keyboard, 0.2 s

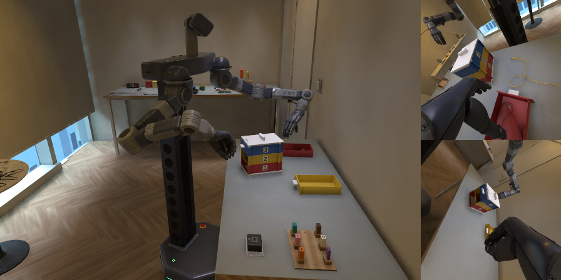R 46 478 1040, 43 90 -8, 43 -13 89, 0, tips 15 42 124, 21 51 126, 5 50 125, -12 51 122, -28 53 109. L 459 595 1602, 0 100 0, 80 0 59, 96, tips 15 9 124, 21 -101 126, 4 -104 125, -13 -104 121, -28 -100 104. Base. Camera 1570, -1 36 93, 100 4 0

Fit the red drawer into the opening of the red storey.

L> f1 w6 k3 q3 l2 x24 thumb 1 -7 0 index 0 7 0 middle 0 7 0 ring 0 7 0 little 0 3 1
